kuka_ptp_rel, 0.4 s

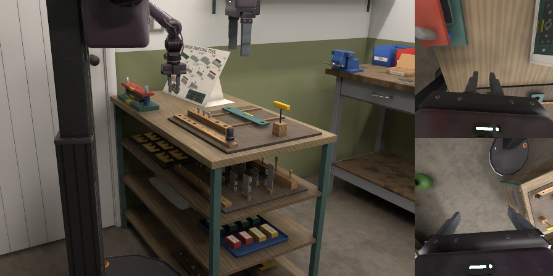R joints 11 129 -3 129 -70 35 130, 337 -372 1235, 0 0 -100, 0 100 0, 110. L joints 58 98 -97 95 -51 2 8, 270 558 929, 0 -1 -100, 98 19 0, 26. Torso joints 883. Base. Camera 80 -1381 1361, 17 93 -33, 98 -17 1

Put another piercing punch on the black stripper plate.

L: PTP_REL {A1 -1.33, A2 -8.49, A3 4.58, A4 6.43, A5 -4.18, A6 -8.82, A7 -26.78}
